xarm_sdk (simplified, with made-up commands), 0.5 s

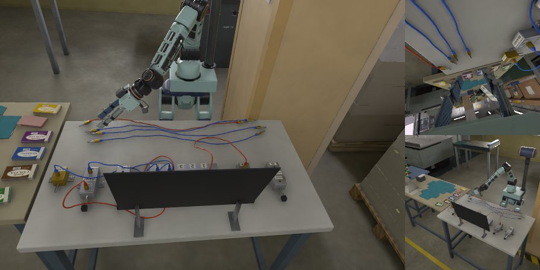R 498 -396 1049, 14 -76 -63, 99 13 6, 58. Base. Camera 1406 -137 1809, -72 14 -68, 11 99 9
arm.set_servo_cartesian([498.3, -396.4, 1049.3, 174.6, 50.7, 93.5])
arm.set_gripper_position(357)
base.move(0.0, 0.0, 0.0)

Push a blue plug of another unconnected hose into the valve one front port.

arm.set_servo_cartesian([501.6, -393.1, 1000.0, 180.3, 55.2, 101.8])
